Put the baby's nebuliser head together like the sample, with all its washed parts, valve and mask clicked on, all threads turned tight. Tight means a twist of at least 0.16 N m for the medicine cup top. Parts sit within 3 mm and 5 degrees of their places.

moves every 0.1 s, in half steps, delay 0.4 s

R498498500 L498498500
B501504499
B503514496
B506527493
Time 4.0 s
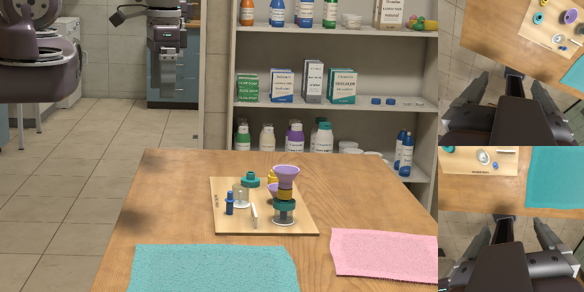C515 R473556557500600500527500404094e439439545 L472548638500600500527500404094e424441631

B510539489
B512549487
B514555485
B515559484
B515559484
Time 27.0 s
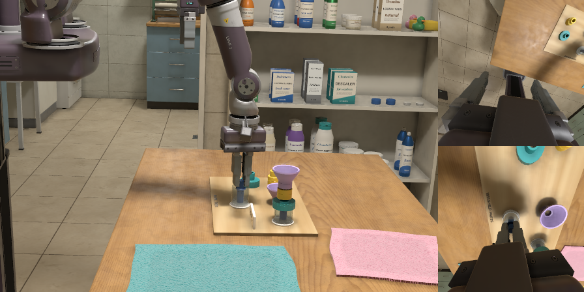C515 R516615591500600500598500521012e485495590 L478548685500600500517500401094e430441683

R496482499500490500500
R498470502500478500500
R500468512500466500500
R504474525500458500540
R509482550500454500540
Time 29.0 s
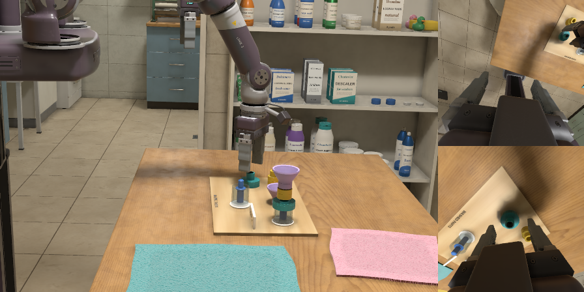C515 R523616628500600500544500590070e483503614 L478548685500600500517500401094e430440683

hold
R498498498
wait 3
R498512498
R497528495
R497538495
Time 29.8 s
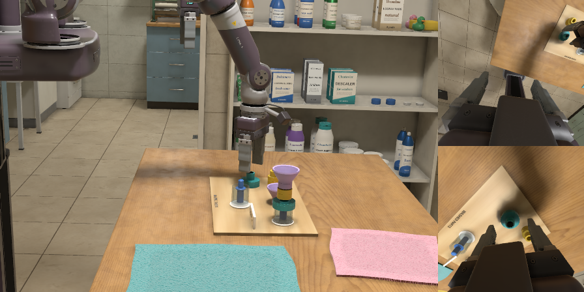C515 R523616627500600500545500589070e483503614 L478548685500600500517500401094e430440683

R498540498
R500532500
R500520500
R498508500
hold
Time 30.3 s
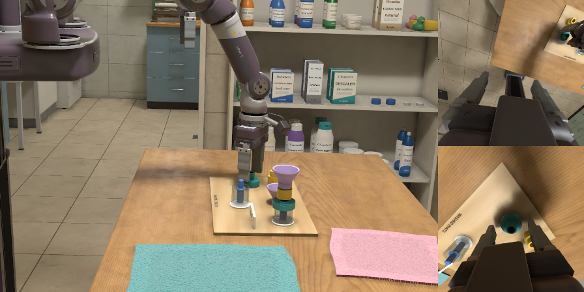C515 R523624627500600500545501589070e484510614 L478548685500600500517500401094e430440683

hold
R498498500500500500470
hold
hold
hold
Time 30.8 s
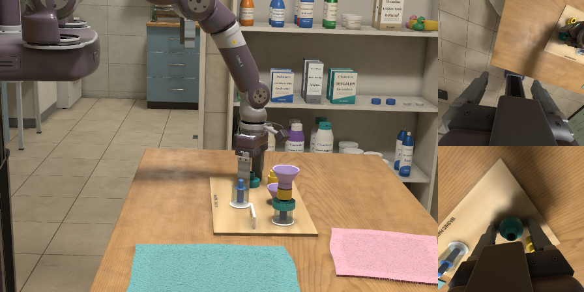C515 R523627627500600500545500589070e484513614 L478548685500600500517500401094e430440683

R498494500
R498476498500506498500
R497454495500512498490
R494432485500518500500
R490420468500522502500
R488426446500524502500
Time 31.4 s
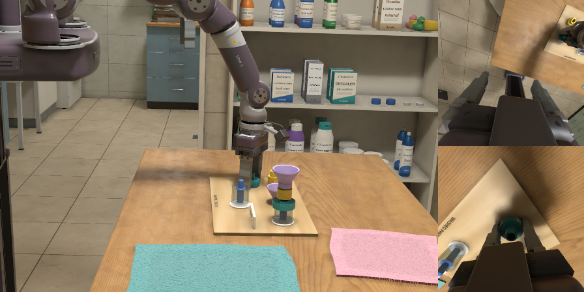C515 R523626627500600500545500589048e484511614 L478548685500600500517500401094e430440683

R482446427500526502500
R481470410500526502500
R478488398500526502500
R478500400498526502500
R479510408498524500500
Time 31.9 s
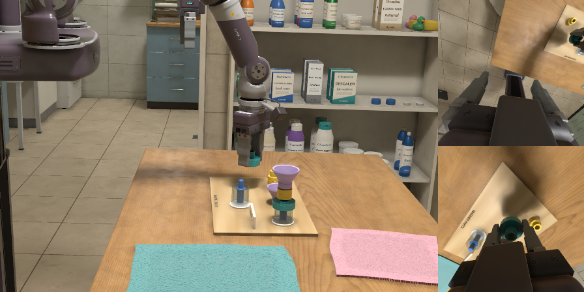C515 R521608618501600500561499579048e482492606 L478548685500600500517500401094e430440683

R485518437498520500500
R491524466498516500500
R496526487
R496526497500502500500
R498514500
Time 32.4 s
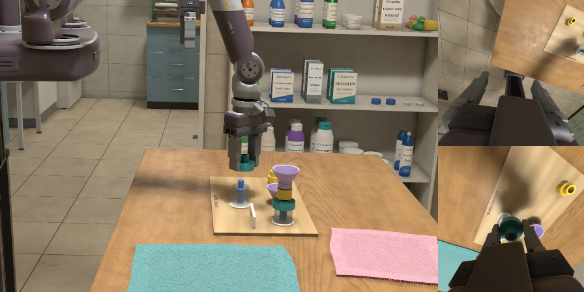C515 R516608593500600500578499563048e483489591 L478548685500600500517500401094e430440683

R498504500
hold
hold
hold
hold
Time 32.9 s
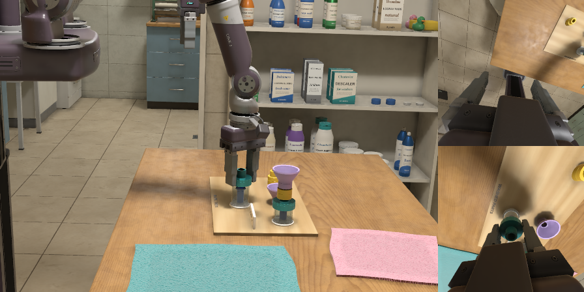C515 R516613590500600500581500559048e484494590 L479548685500600500517500401094e430440683

hold
R498498502
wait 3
R498502500500482500500
R498508500500462500500
R498508500500448500500
R498504500500440500500
R500502500500436498500
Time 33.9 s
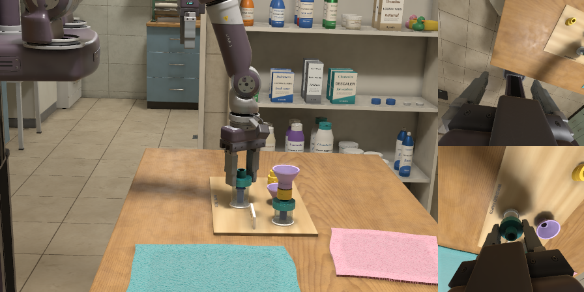C515 R516614591500600500581500559048e484494590 L478548685500600500517500401094e430440683

R500502500500438498500
R498500500500462500500
hold
hold
R498502502 L506508485499508492500
